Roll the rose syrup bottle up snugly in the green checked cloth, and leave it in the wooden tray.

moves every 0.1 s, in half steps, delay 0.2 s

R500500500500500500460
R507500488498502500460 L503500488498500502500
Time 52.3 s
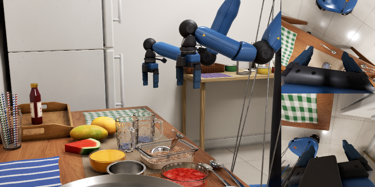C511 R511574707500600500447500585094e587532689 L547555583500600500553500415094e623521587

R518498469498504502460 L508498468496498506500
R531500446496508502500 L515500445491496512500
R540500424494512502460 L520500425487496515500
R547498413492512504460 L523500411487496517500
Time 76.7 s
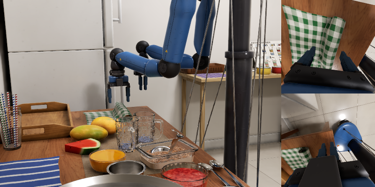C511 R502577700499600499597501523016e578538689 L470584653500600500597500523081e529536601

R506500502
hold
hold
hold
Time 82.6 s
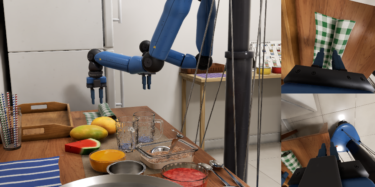C511 R505577702500600499597501523016e582538689 L444584647500600500597500524028e513530606

L567500516
L551500513
L530500508
hold
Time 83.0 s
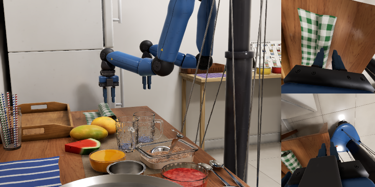C511 R506577702499600499597501523016e582538689 L459584650500600499597500524028e523534603

hold
hold
hold
L500518500
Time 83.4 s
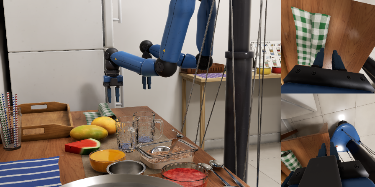C511 R506577702499600499597501523016e582538689 L463584651500600499597500524028e526535603

L496534500
L486528497
L474514497502502500500
L462504492
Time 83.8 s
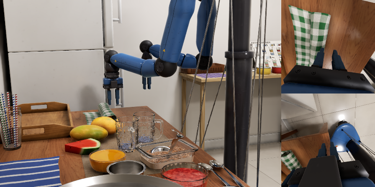C511 R506577702499600499597501523016e582538689 L463588651500600499597500524028e525535603

L457502488
L453504487
L451506487
L453508487
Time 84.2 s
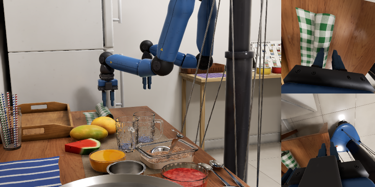C511 R506577702499600499597501523016e582538689 L455588650500600500597500523028e521533604

L455510489
L455508487
L455502487
L451504487
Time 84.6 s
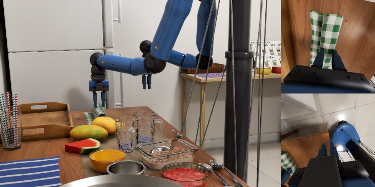C511 R506577702499600499597501523016e582538689 L444589647500600500597500523028e513530606

L451508487
L451510487
L453512489
L459514490
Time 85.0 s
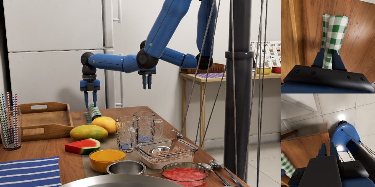C511 R506577702499600499597501523016e582538689 L434588645500600500597499523028e504526608

L466510492
L480488495
L492466498500498502540
L510468501497498510540
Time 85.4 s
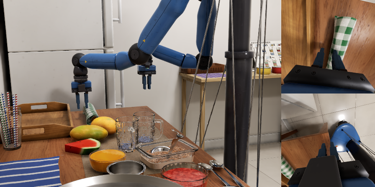C511 R506577702499600499597501523016e582538689 L425589642501600500597499523028e496521609

L528486502495500516540
L544496502495500522540
L548496505495500526540
L544498504495500522528
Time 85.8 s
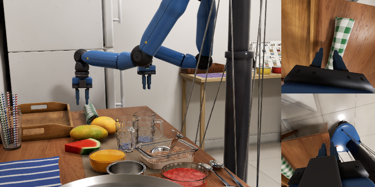C511 R505577702499600499597501523016e582538689 L426584642494600498597506523041e502524608

L534498502495500518500
L518498501
hold
L500502500500500500500
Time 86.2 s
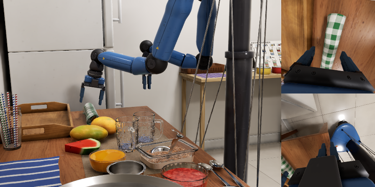C511 R506577702499600499597501523016e582538689 L436583643478597495595523523083e517532605

hold
hold
L498516498
L494534498
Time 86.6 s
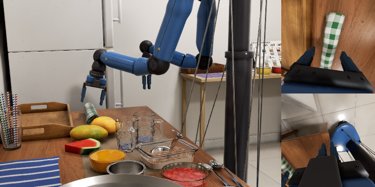C511 R505577702499600499597501523016e582538689 L436583643476597495594524523083e518532604

L492546498
L492548498500500500465
L494544498
L494536498
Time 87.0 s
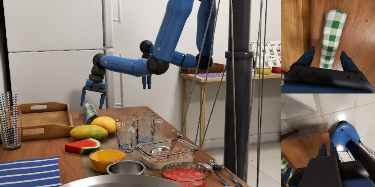C511 R506577702499600499597501523016e582538689 L435590643477597494594524523083e517532604

L496520500
hold
hold
hold
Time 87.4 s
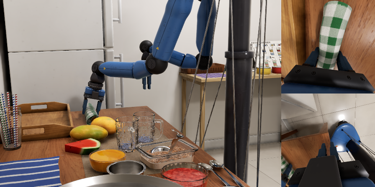C511 R506577702499600499597501523016e582538689 L434598642477597494594524523054e516531605

L500500500500500500493
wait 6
L500480500
L500458500
L498432500
